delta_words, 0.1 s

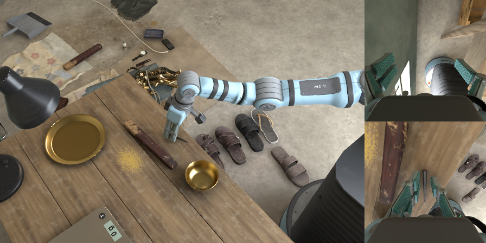R -32 1014 694, -22 98 -4, 44 14 89, 24. L 446 1029 3, 3 100 -3, -69 4 72, 120. Camera 1796, 0 81 59, 100 0 0

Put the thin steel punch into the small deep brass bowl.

R left 1 down 4 tipaway 0 close 23 L left 1
